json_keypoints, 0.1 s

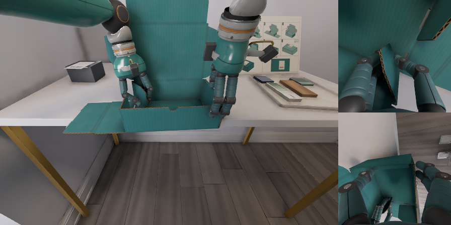R 502 -119 80, 27 -3 -96, -96 9 -27, 90, tips 0 -54 146, 12 53 146, -12 54 147. L 584 95 20, -7 -16 -98, -38 92 -12, 0, tips 0 5 144, 12 -14 148, -12 -6 146. Base. Head 0 34. Camera 193 -1 241, 83 0 -56, 0 -100 0
{"right": {"points": [470.2, -115.5, 195.9, 555.0, -123.5, 95.0, 449.1, -113.7, 65.5], "thumb": [0.0, -54.2, 145.6], "index": [11.5, 53.1, 146.5], "middle": [-11.5, 53.6, 146.7]}, "left": {"points": [592.0, 114.8, 137.9, 580.0, 104.6, 18.6, 587.6, 86.3, 21.0], "thumb": [0.0, 4.9, 143.6], "index": [11.5, -14.1, 147.9], "middle": [-11.5, -5.6, 145.8]}, "base": [0.0, 0.0, 0.000], "head": [-0.001, 0.599]}

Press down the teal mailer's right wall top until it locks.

{"right": {"points": [477.7, -115.5, 181.5, 556.1, -123.5, 75.5, 448.7, -113.7, 52.6], "thumb": [0.0, -53.4, 145.6], "index": [11.5, 53.5, 146.4], "middle": [-11.5, 52.8, 146.8]}, "left": {"points": [593.0, 118.4, 117.0, 577.4, 110.2, -2.1, 585.1, 91.8, -0.2], "thumb": [0.0, -9.3, 137.1], "index": [11.5, 4.3, 141.0], "middle": [-11.5, 8.4, 140.3]}, "head": [0.000, 0.599]}
